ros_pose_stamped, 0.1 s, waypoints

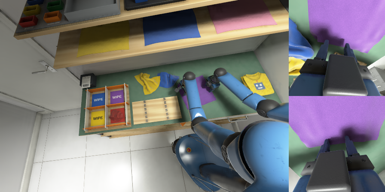R 539 -20 17, 1 0 -100, 97 24 1, 52. L 529 191 43, 0 0 -100, -96 -28 -1, 53. Base. Camera 112 444 1044, 39 6 -92, -11 -99 -11
right_pose: {position: {x: 0.5387, y: -0.0204, z: 0.0167}, orientation: {x: 0.616, y: 0.788, z: 0.001, w: 0.004}}
right_gripper: {position: 0.0518}
left_pose: {position: {x: 0.5295, y: 0.1910, z: 0.0430}, orientation: {x: -0.799, y: 0.602, z: -0.001, w: 0.003}}
left_gripper: {position: 0.0525}
base: {forward: 0.0000, left: 0.0000, turn_left: 0.000}

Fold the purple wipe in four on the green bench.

right_pose: {position: {x: 0.5390, y: -0.0203, z: 0.0164}, orientation: {x: 0.616, y: 0.788, z: 0.001, w: 0.004}}
left_pose: {position: {x: 0.4906, y: 0.1763, z: 0.0268}, orientation: {x: -0.800, y: 0.600, z: 0.000, w: -0.003}}
base: {forward: -0.0001, left: 0.0000, turn_left: 0.000}
